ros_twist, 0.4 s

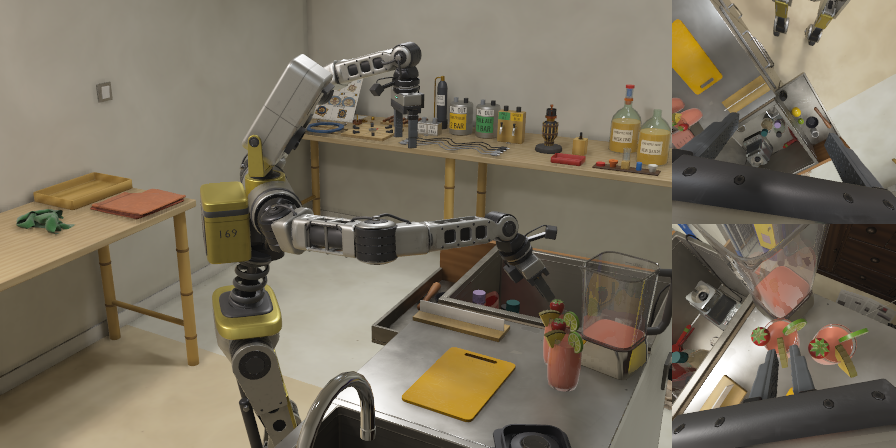R 610 -435 191, 57 -2 -82, -3 -100 1, 16. L 403 -23 466, 0 0 -100, 0 100 0, 110. Base. Camera -178 -1889 956, 19 92 -35, 98 -21 -2

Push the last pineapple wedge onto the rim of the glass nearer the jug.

right_twist: {linear: {x: -0.169, y: -0.098, z: 0.098}, angular: {x: -0.01, y: -0.01, z: -0.24}}
right_gripper: {position: 0.096}
left_twist: {linear: {x: 0.000, y: 0.000, z: 0.000}, angular: {x: 0.00, y: 0.00, z: 0.00}}
left_gripper: {position: 0.110}
cmd_vel: {linear: {x: 0.000, y: 0.000}, angular: {z: 0.000}}
